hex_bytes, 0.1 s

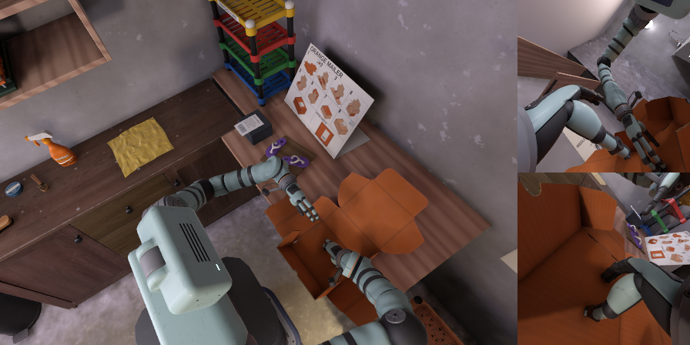R 121 1106 336, 0 100 1, -39 -1 92, 56, tips 13 6 104, 18 74 106, 4 75 105. L 46 953 428, 43 64 -64, -34 77 54, 81, tips 13 11 103, 18 -89 104, 3 -90 105. Base. Camera 1941, -10 84 54, 99 12 0

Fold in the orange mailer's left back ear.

80880580380080080083780080080080080080080080080071984C75B8417737A6000800800800800800800800800800800800800
